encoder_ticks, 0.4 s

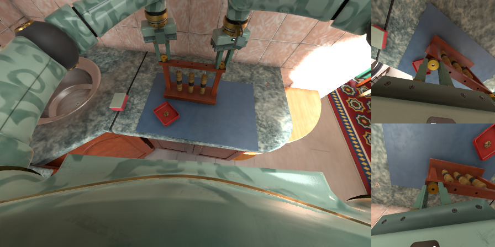R joints 103 20 -104 75 131 -97 65, 537 -108 224, 0 1 -100, -30 95 1, 26. L joints 85 19 -73 68 120 -124 -75, 561 126 227, 0 0 -100, 25 -97 0, 26. Torso joints 426. Base. Camera 101 4 562, 44 3 -90, 7 -100 0
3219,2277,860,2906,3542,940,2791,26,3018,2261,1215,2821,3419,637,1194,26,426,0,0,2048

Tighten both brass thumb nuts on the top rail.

3288,2254,742,2902,3606,1029,3260,0,2970,2241,1304,2821,3393,550,698,0,426,0,0,2048
